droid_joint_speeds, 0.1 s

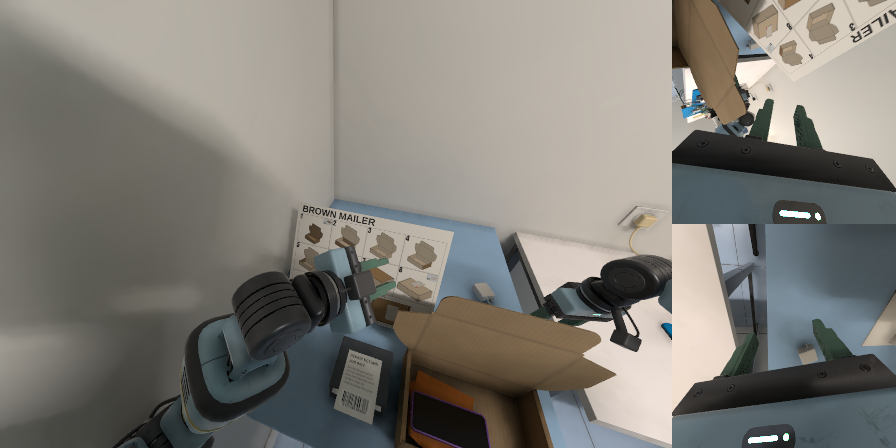R joints 73 79 -68 95 85 -68 16, 444 -506 859, 12 9 -99, 2 100 9, 76. L joints 48 3 -42 132 21 -78 -31, 421 -82 1068, 56 -75 -36, 75 26 61, 30. Torso joints 454. Base. Camera 170 0 1381, 78 0 -63, 0 -100 0

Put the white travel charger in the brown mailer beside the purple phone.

[0.54, -0.55, -0.51, -0.49, -0.14, 0.21, 0.06, 0.39, 0.02, -0.01, 0.00, 0.01, 0.00, -0.02, 0.00, 0.73, -0.005, 0.000, 0.000, 0.00]
